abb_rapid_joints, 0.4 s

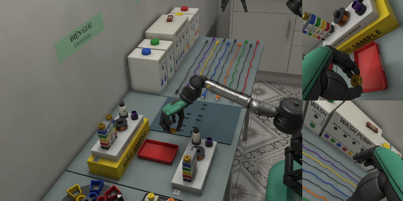R joints 130 62 -75 96 -93 98 -147, 518 -297 339, 0 0 -100, 100 0 0, 96, tips 15 -12 123, 21 106 124, 4 106 125, -13 107 122, -28 104 102. L joints 108 66 -87 82 61 -74 31, 626 473 120, -6 21 -97, -95 -30 -1, 20, tips 15 -27 124, 24 -61 125, 7 -63 125, -10 -42 57, -22 -41 52. Torso joints 181. Base. Camera 292 1412 929, 34 -76 -56, -93 -35 -8
T_ROB_R: MoveAbsJ [129.8,61.7,-74.5,95.6,-93.5,97.9,-146.9], vmax, fine, tool0;
T_ROB_R: g_MoveTo 96.0;
T_ROB_R: Set_thumb [15.0,-12.0,123.1];
T_ROB_R: Set_index [21.1,105.6,124.2];
T_ROB_R: Set_middle [4.0,106.3,125.3];
T_ROB_R: Set_ring [-12.5,106.7,121.6];
T_ROB_R: Set_little [-28.1,104.4,102.2];
T_ROB_L: MoveAbsJ [107.9,65.8,-86.6,81.7,60.9,-73.8,31.2], vmax, fine, tool0;
T_ROB_L: g_MoveTo 19.8;
T_ROB_L: Set_thumb [14.7,-27.2,124.3];
T_ROB_L: Set_index [24.3,-61.5,125.4];
T_ROB_L: Set_middle [6.5,-62.6,125.3];
T_ROB_L: Set_ring [-10.0,-41.7,57.1];
T_ROB_L: Set_little [-21.6,-41.0,51.9];
Set_torso [181.0];
Set_base [0.0,0.0,0.0];

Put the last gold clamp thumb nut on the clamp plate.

T_ROB_R: MoveAbsJ [129.8,61.7,-74.6,95.6,-93.5,97.9,-147.0], vmax, fine, tool0;
T_ROB_L: MoveAbsJ [111.8,71.4,-84.4,82.4,53.9,-92.6,47.5], vmax, fine, tool0;
T_ROB_L: g_MoveTo 4.4;
T_ROB_L: Set_thumb [15.7,-38.0,122.0];
T_ROB_L: Set_index [23.2,-57.5,124.3];
T_ROB_L: Set_middle [6.3,-58.0,124.0];
T_ROB_L: Set_ring [-10.2,-42.3,56.6];
T_ROB_L: Set_little [-21.5,-40.7,53.0];
